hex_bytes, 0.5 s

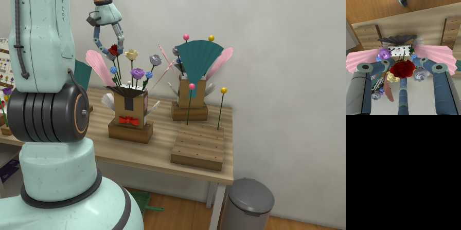R -191 235 908, 19 98 6, -65 8 75, 47, tips 0 -32 146, 27 16 147, -27 16 147. Base. Camera 570, 3 47 88, 100 -7 0

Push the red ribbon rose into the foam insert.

7E07D795B7DB7D7691AF4800800800800800800800800800800800800
